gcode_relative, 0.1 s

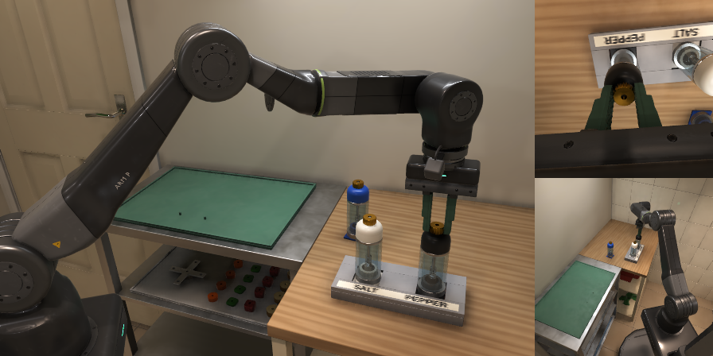R 757 -31 170, 0 0 -100, -82 57 -1, 23. Base. Camera 364 -651 603, 14 89 -43, 98 -19 -7

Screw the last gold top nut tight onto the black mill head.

G91 G1 X0.0 Y0.0 Z0.0 A0.0 B0.0 C-11.9 S0.0
